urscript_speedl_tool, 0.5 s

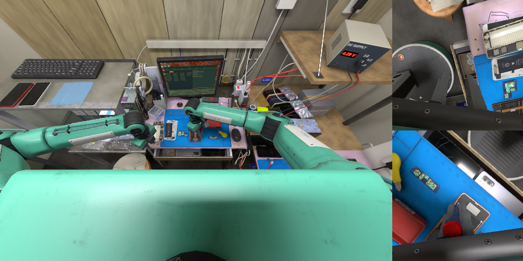R 25 702 378, 20 96 -19, -64 -2 -76, 6. L -236 628 274, -1 100 0, 42 0 91, 27. Base. Head 0 60. Camera 765, 0 87 50, 100 0 0

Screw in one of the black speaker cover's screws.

speedl(in_tool([0.004, -0.005, 0.001, -0.57, 0.00, 2.12]), a=5) # right
rq_move(255) # right
speedl(in_tool([0.000, 0.000, 0.000, 0.00, 0.00, 0.00]), a=5) # left
rq_move(193) # left
set_base([0.000, 0.000, 0.000])
set_head([0.00, 0.00])
